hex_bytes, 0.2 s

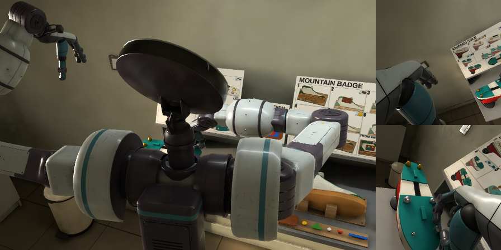R -68 1002 1317, 0 100 0, -48 0 88, 0, tips 11 46 133, 38 69 135, 9 56 92. L -478 534 1241, 0 100 0, -24 0 -97, 119, tips 21 14 152, 30 -130 154, 6 -130 154. Base. Camera 1216, -6 56 83, 99 10 0

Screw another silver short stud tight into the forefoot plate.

800800800800800800FFF8368387FD7D67CC7F1800800800800800800800800800000800800800800800800800800800800800800
